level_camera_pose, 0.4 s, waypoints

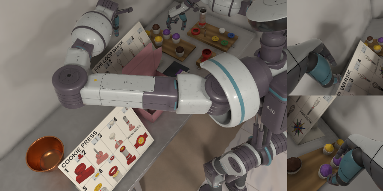R 77 1237 1391, -1 100 -6, -99 -1 15, 37, tips 22 18 154, 22 97 155, 8 54 93. L -248 996 1136, 0 100 -1, 29 -1 -96, 14, tips 22 -33 153, 23 -82 154, 9 -54 93. Base. Camera 2159, -8 81 58, 99 10 0
R519809598499600494401499515037t500500500i500500500m500500500 L438749534500600499529499404014t500500500i500500500m500500500 B500500500

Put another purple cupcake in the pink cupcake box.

R519814597499600494401499515040t500497500i500504500 L438749534500600499529499404015
